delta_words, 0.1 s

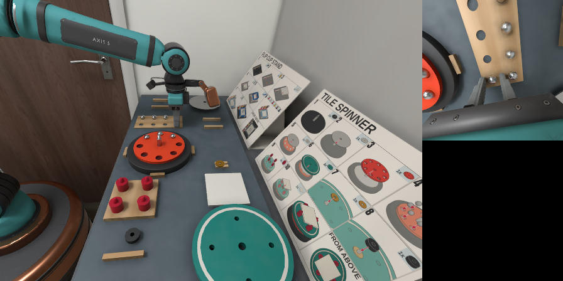R -101 387 640, 0 100 0, -13 0 99, 30. Base. Camera 422, 4 59 81, 100 -7 0

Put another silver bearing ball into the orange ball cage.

R right 0 close 19 B500500500
